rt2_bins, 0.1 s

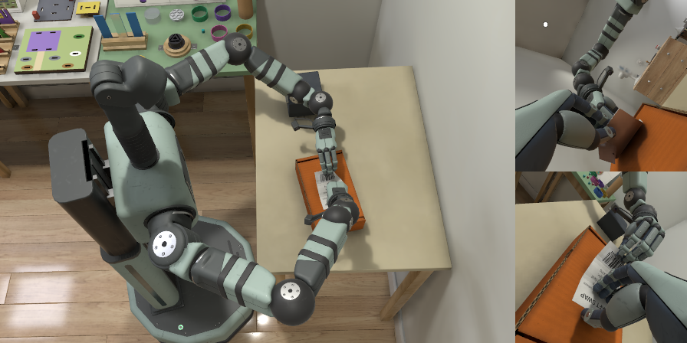R 490 -118 881, 3 5 -100, 27 96 5, 27, tips 12 19 105, 17 59 105, 3 59 105, -11 59 102. L 499 -37 917, -6 -74 -67, 23 64 -73, 0, tips 13 -34 104, 17 -44 105, 3 -42 105, -10 -36 99. Base. Camera 208 -635 2155, 8 46 -88, 96 -26 -5

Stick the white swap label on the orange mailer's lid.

0 128 128 128 128 128 128 179 128 128 128 128 128 128 128 128 128 128 128 128 128 125 128 142 127 128 255 128 128 128 128 128 128 128 128 128 128 128 128 128 128 128
